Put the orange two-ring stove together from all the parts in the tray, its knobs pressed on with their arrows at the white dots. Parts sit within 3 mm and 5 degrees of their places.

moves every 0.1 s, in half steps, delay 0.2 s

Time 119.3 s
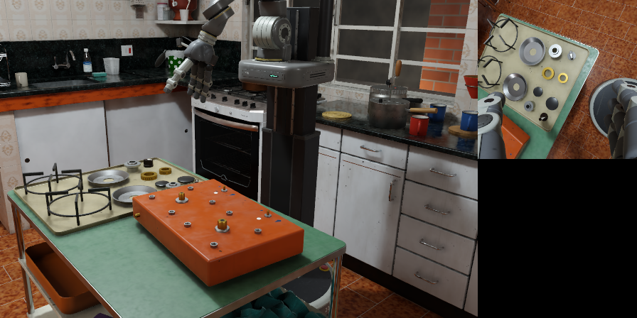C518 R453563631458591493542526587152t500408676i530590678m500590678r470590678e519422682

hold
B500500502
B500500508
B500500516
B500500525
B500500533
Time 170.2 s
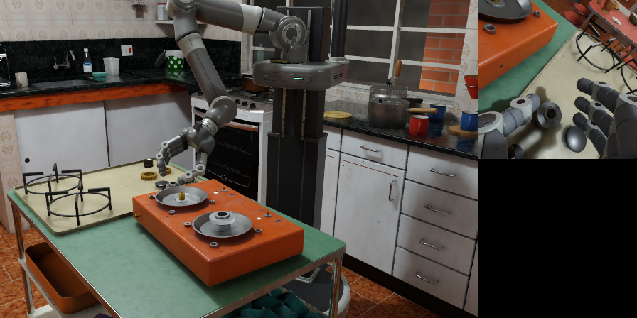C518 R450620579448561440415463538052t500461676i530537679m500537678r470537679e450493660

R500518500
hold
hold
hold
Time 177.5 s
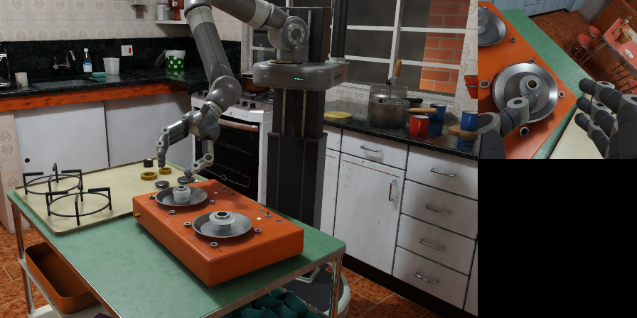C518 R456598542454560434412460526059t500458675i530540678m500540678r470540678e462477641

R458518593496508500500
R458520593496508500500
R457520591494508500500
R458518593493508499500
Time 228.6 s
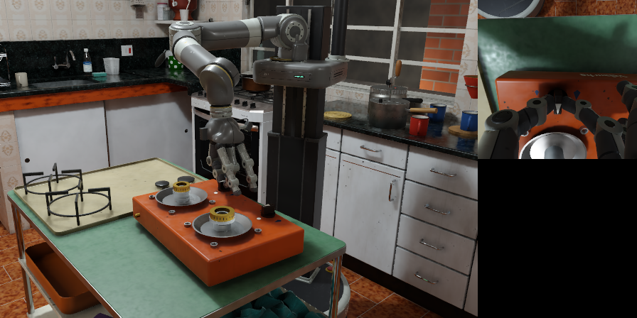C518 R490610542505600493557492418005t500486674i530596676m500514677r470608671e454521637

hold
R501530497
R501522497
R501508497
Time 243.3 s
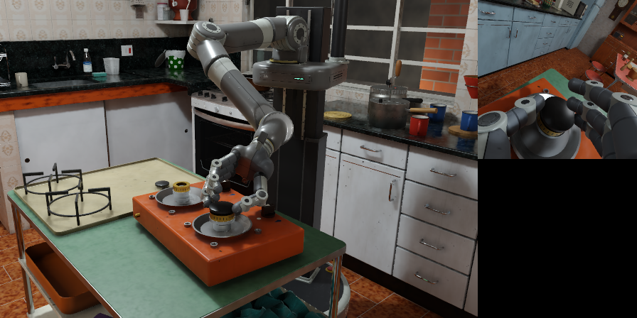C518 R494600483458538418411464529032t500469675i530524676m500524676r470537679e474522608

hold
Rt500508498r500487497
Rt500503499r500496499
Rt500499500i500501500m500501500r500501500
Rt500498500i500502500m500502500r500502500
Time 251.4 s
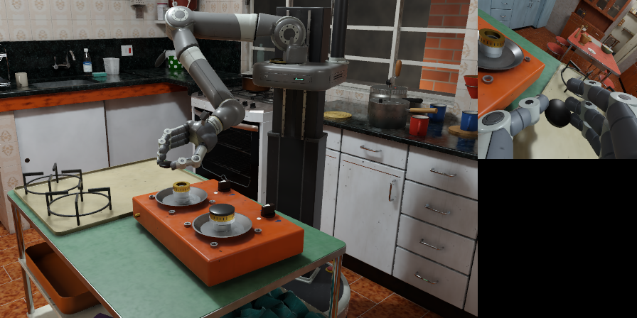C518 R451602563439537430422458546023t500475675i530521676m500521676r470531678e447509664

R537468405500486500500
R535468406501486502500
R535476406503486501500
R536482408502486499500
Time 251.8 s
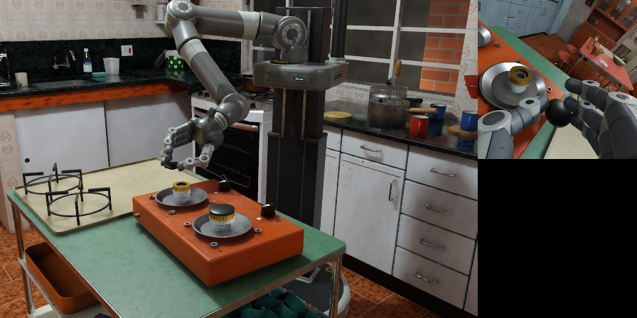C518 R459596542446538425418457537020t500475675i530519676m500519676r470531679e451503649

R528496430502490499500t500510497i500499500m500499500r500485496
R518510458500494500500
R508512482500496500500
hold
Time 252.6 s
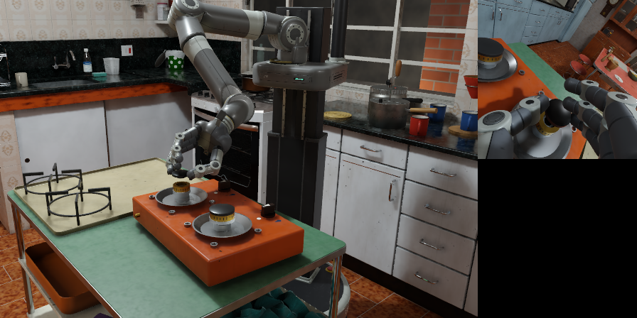C518 R466595523453539421415456528020t500475675i530519676m500519676r470531679e455503637

R501510502496500500500t500505498
R501518502r500491498
R498524501
R500522500
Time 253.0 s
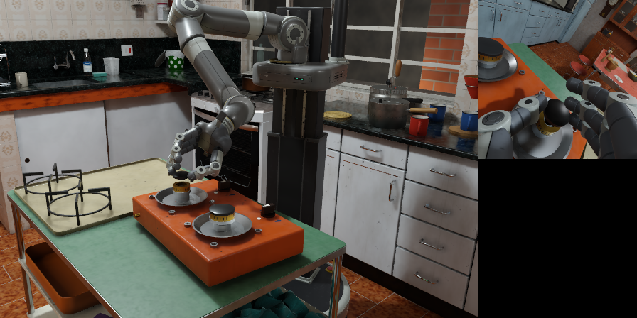C518 R466596523453538420415457529025t500473676i530521677m500521677r470529678e455506638

R502516499e499520498
R503512501e498516501
R501508502
hold
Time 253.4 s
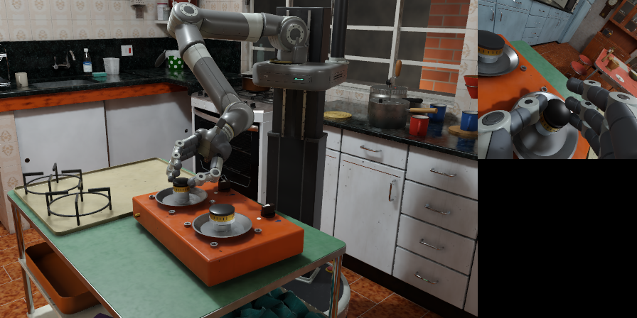C518 R466601523453538420415457529025t500473676i530522677m500522677r470530679e454510637

hold
Rt500504499r500493498
Rt500501500r500498500
Rt500499500i500501500m500501500r500501500
Rt500498500i500503500m500503500r500502500
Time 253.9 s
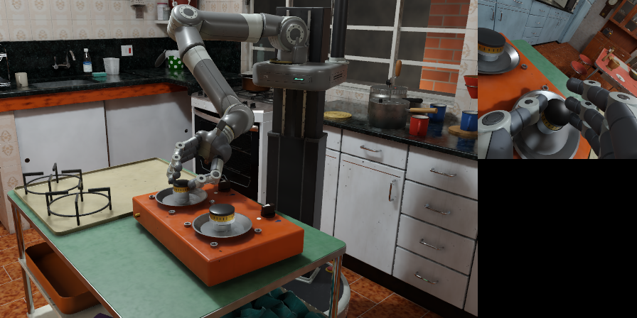C518 R466601523453538420415457529025t500473676i530522677m500522677r470530679e454510637

Rt500496500i500504500m500504500r500503500
Rt500495500i500505500m500505500r500504500
R499500498t500487499i500514500m500514500r500511499
Rt500482500i500520501m500520501r500516499
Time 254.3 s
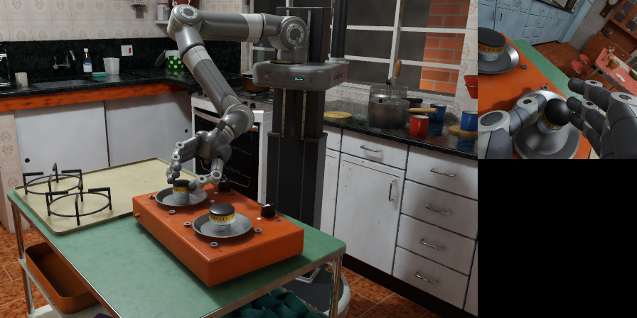C518 R466602523453538420415457529032t500470676i530525677m500525677r470533679e454510637

R500500500r500511500
Ri500511500m500511500
hold
Rm500502500r500499500
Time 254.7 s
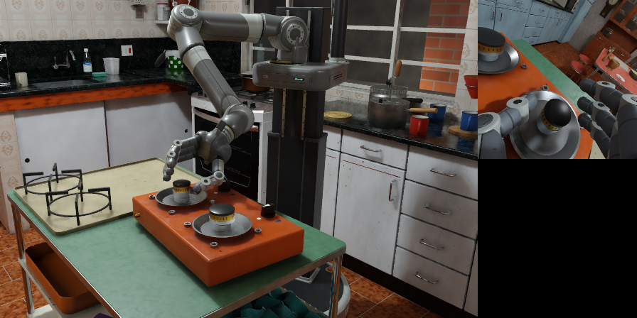C518 R466602523453538420415457529067t500454676i530544678m500544678r470547679e454510637

R500496500r500499499
R500482500
R496464500500502500500
R475448502502508499500
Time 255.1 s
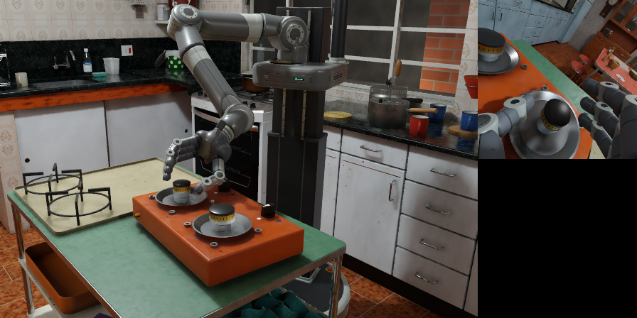C518 R466601523453538420415457529070t500452676i530546678m500546678r470546678e454510637

R451446503504516498500
R427468502506524498500
R410496502507530495500
R406510502507534495500e503506490
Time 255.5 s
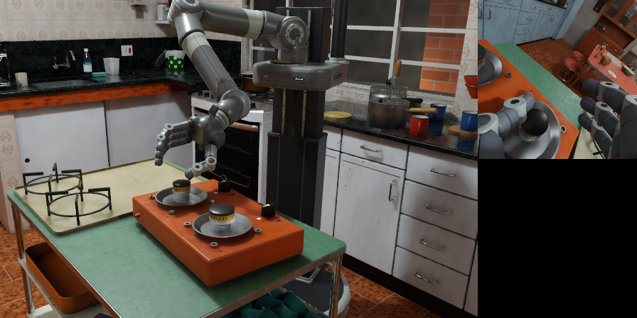C518 R456590523445540427418457538070t500452676i530546678m500546678r470546678e455499639

R406510502507534495500e505510485
R408510501507534495500e507510480
R408510501507534495500e508512477
R408512501509534496500e509518475
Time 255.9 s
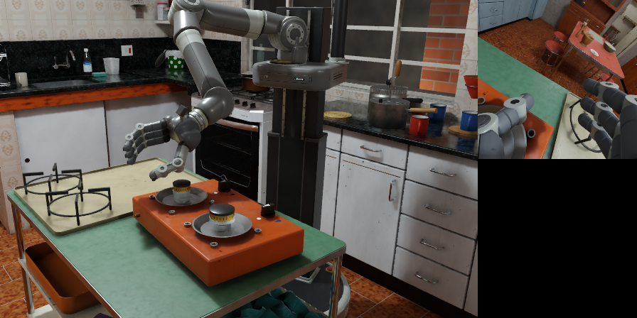C518 R435593524431546444428458555070t500452676i530546678m500546678r470546678e456501636

R406512502509532496500
R406512502507532495500
R406514502507534495500
R408518501507532495500e517542463
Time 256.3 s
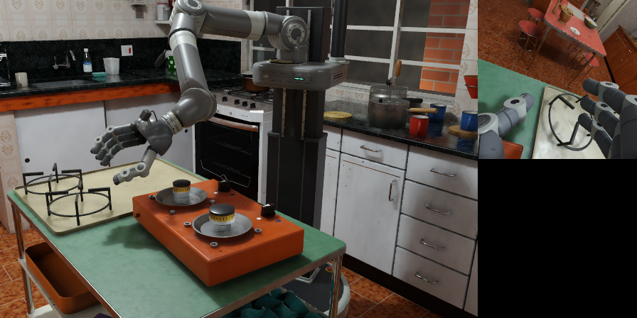C518 R414595525421551466442457569070t500452676i530546678m500546678r470546678e458505630

R416524500507528495500e517556463
R438528502506522498500e516550465
R464528502502512499500
R485516500500504500500
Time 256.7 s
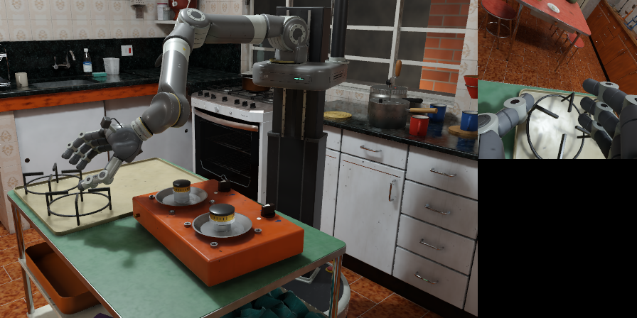C518 R396601526418555486456455578070t500452676i530546678m500546678r470546678e462515622

hold
R500500500501500502500
hold
R502500499
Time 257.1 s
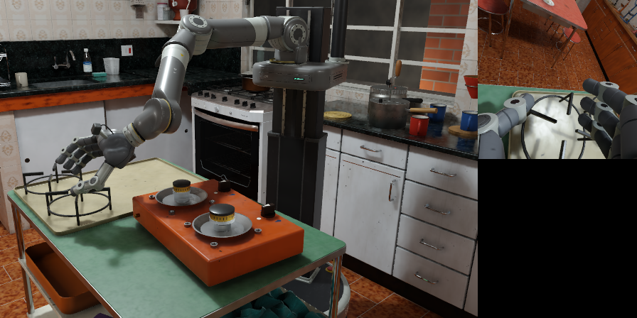C518 R393603526417555488458455579070t500452676i530546678m500546678r470546678e463518621

hold
hold
hold
R500498500
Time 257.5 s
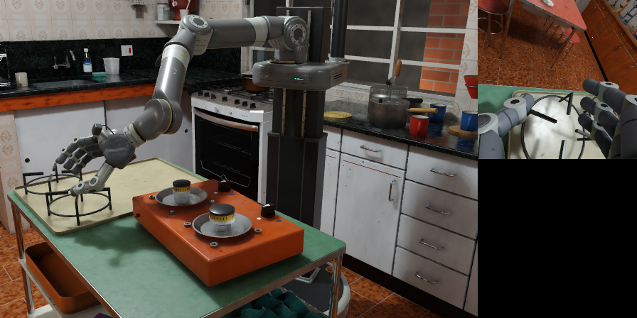C518 R394603526417555488458455579070t500452676i530546678m500546678r470546678e463518620

hold
hold
hold
R502516499
R499532498
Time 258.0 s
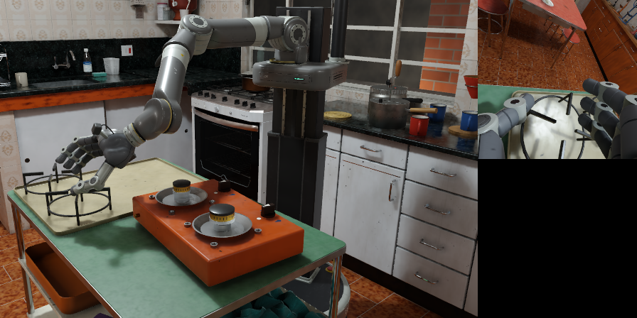C518 R394603526417555488458455579070t500452676i530546678m500546678r470546678e463517621

R499546498
R500550500
R502544499
R502536499
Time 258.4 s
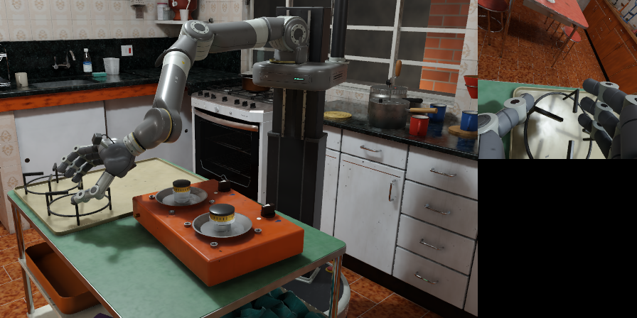C518 R393611526417555488458455579070t500452676i530546678m500546678r470546678e465523618

R500520500
hold
hold
hold
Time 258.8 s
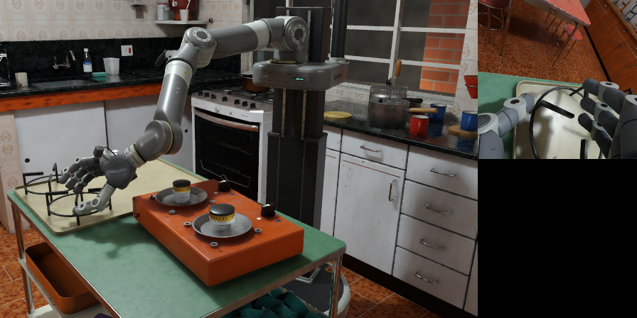C518 R394617526417555488458455579070t500452676i530546678m500546678r470546678e467527617

Rt500504500i500496500m500496500r500496500
Rt500512500i500488500m500488500r500488500
Rt500512500m500488500
Rt500512500i500488500m500488500r500488500
Rt500504500i500488500m500488500r500488500
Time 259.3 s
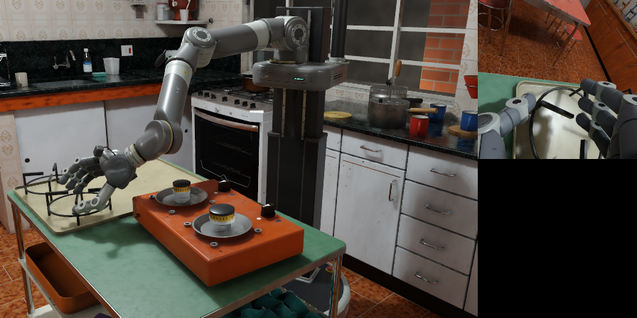C518 R394616526417555488458455579054t500460676i530537678m500537678r470537678e466527617

Rt500504499i500499500m500499500r500498500
Rt500511497i500499499m500498499r500495498
Rt500520494i500497498m500497498r500492497
R500496500t500521494i500494498m500493498r500489497
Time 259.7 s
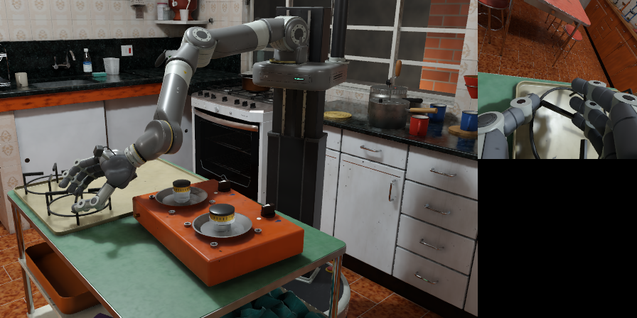C518 R394616526417555488458455579045t500462676i530531678m500531678r470536679e466527617

R501478502t500520494i500492498m500492498r500484496
R501456502t500516496r500479496
R507430497500498500500t500515496m500496499r500477495
R520412492500494500500i500498500e482442520
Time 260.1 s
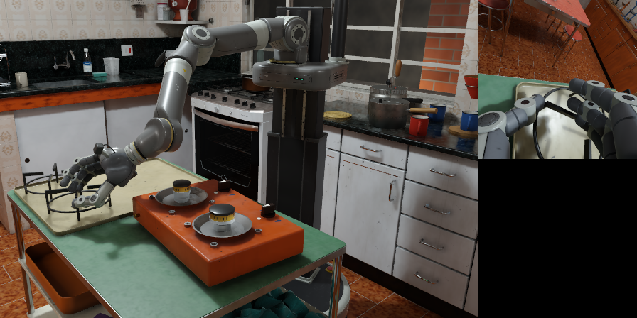C518 R394612526417555487458455579030t500469675i530523676m500523676r470541679e465523618

R543410484500488500500r500476495e483436526
R561424480502484499500
R577446473503480501500
R588462466503476501500e503458503
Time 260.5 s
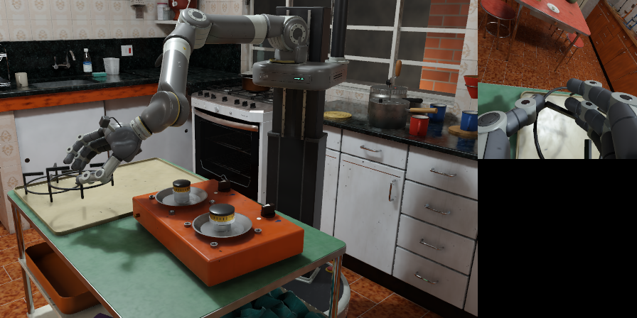C518 R400596523418555481453456576029t500469675i530522675m500521675r470541679e462513622

R594474466503476501500e504472500
R592476467503474501500e506474498
R594480466503474501500e507474497
R593478464501474502500e509474496
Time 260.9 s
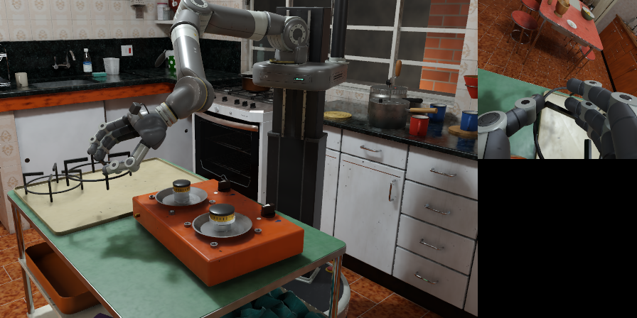C518 R422588515424555466439454564029t500469675i530522675m500521675r470540679e463502624

R594480466500474500500e510482492
R592480467502472499500e510482492
R592478467503472501500e511480491
R592478467501472502500e513484488
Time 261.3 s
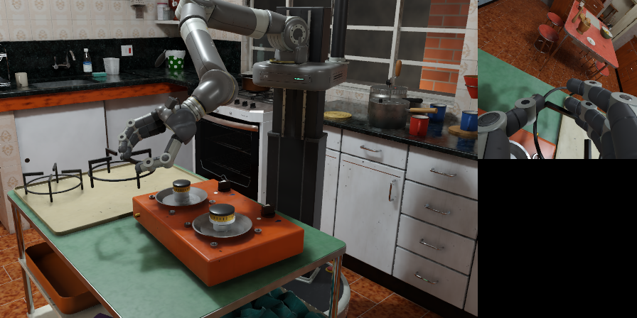C518 R443583507432555451427454550029t500469675i530522675m500521675r470540679e465497622

R591480465501474502500e514484488
R591478465502474499500e515486485
R591478465502472499500e513488488
R592478467501472502500e515488485
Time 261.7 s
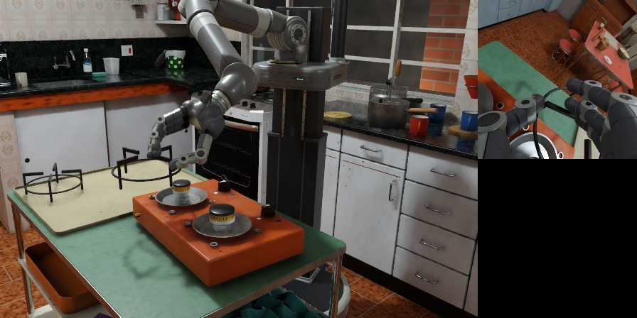C518 R463579499442555439419453535029t500469675i530522675m500521675r470540679e468493620

R590480467501474502500e515490485
R591480465501474502500e518490482
R593482464500472500500e521492478
R591488465500474500500e520498479
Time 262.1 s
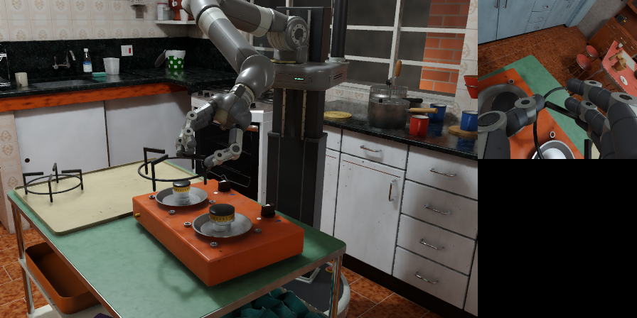C518 R484575490456555429414452517029t500469675i530522675m500521675r470540679e471491616

R588510466503476501500e519516473
R579534470501476502500
R559562476500482500500
R536580487500490500500
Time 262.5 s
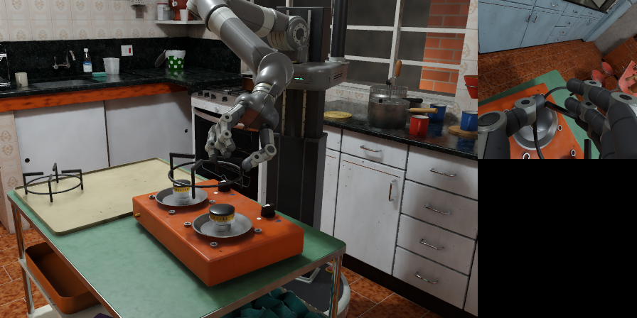C518 R504577482470555422412452500029t500469675i530522675m500521675r470540679e476494610

R517572495500494500500e502558484
R504552500
R497526503
R499506503
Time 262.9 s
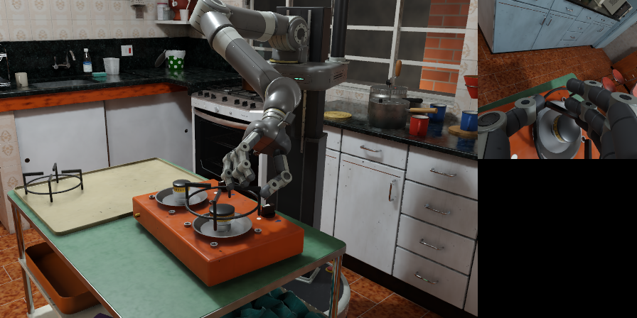C518 R509592480474555421412452495029t500469675i530522675m500521675r470540679e477506606

hold
hold
Rt500514496r500476494
R498498501499500503500
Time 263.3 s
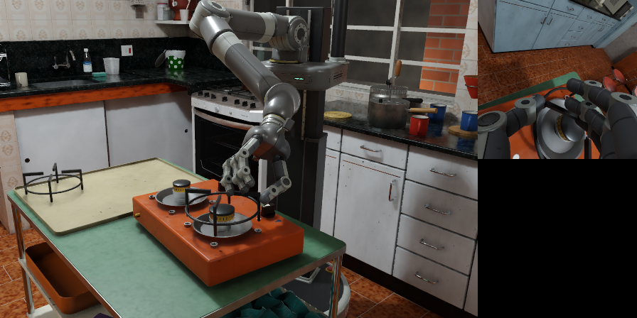C518 R509593480474555421412452495029t500469675i530522675m500521675r470540679e477506606

R500502500500502504500
R501508497500504504500
R503514497498506505500
R502522499
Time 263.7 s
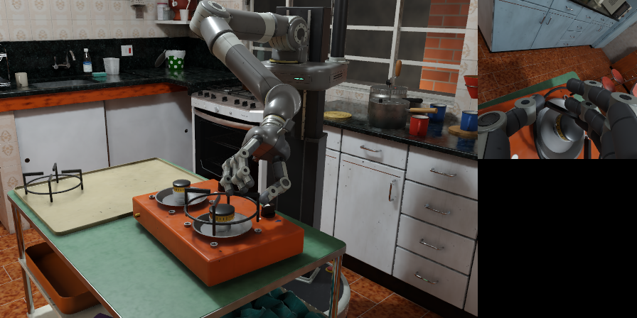C518 R509594480472555421413451497029t500469675i530522675m500521675r470540679e478507605

R501526502
R498522501
R498512501
R501504502
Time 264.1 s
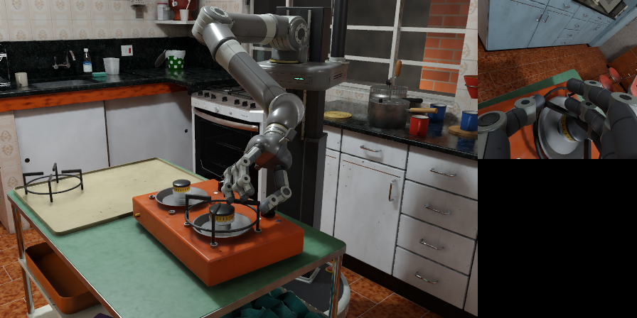C518 R509599480470554421413450499029t500469675i530522675m500521675r470540679e479511603

hold
hold
R500500500t500510498r500482496
Rt500503499r500494499
